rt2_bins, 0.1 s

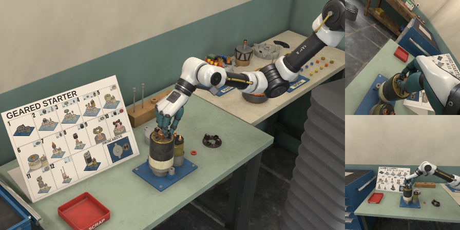R 530 -328 185, 13 4 -99, 96 26 13, 0, tips 15 36 124, 16 58 125, 6 44 69, -10 41 60, -22 40 55. Base. Camera 1197 760 1107, -44 -71 -56, -86 50 5

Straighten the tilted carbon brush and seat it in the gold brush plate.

0 128 129 127 128 128 128 255 128 128 128 128 128 128 128 128 128 128 128 128 128 128 128 128 128 128
